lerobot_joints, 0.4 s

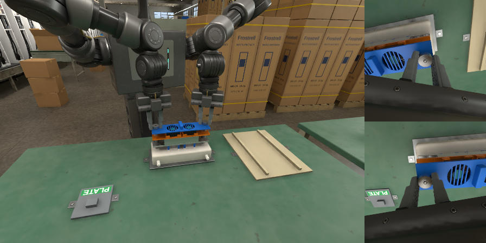R joints 116 15 -110 125 -65 13 28, 408 -104 160, 0 0 -100, 15 99 0, 25. L joints 121 7 -121 111 -54 19 -30, 465 77 159, 0 0 -100, 66 75 0, 24. Torso joints 692. Base. Camera 920 -281 472, -76 43 -48, 48 88 2
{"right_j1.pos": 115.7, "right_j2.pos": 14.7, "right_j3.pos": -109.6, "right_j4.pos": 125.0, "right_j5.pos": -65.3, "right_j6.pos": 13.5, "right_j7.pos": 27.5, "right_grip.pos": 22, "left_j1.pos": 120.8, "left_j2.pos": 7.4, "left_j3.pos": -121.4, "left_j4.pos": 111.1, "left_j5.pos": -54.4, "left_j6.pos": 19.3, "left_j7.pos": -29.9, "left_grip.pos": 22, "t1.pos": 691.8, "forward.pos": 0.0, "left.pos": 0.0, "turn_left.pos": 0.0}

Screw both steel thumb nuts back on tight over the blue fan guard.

{"right_j1.pos": 114.4, "right_j2.pos": 15.0, "right_j3.pos": -107.8, "right_j4.pos": 124.8, "right_j5.pos": -67.4, "right_j6.pos": 13.1, "right_j7.pos": 82.2, "right_grip.pos": 0, "left_j1.pos": 123.8, "left_j2.pos": 5.6, "left_j3.pos": -126.3, "left_j4.pos": 111.3, "left_j5.pos": -48.3, "left_j6.pos": 20.6, "left_j7.pos": -83.7, "left_grip.pos": 0, "t1.pos": 692.1, "forward.pos": 0.0, "left.pos": 0.0, "turn_left.pos": 0.0}
